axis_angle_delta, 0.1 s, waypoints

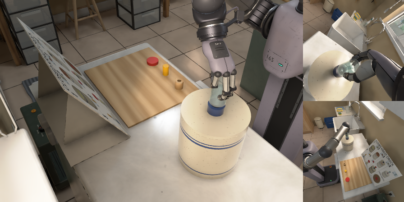R 489 121 247, 0 0 -100, 28 96 0, 33, tips 12 15 104, 20 61 105, 5 60 105, -9 36 47. Base. Camera 875 481 684, -36 -64 -68, -86 51 -2

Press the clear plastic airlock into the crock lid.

position: 0.0 0.0 -0.7; rotation: -0.09 1.00 0.04 0.3; gripper: 1.7; thumb: 0.3 3.4 -1.2; index: -0.2 -1.8 -0.5; middle: 0.0 -1.5 -0.6; ring: 0.0 0.0 0.0
base: 0.0 0.0 0.0
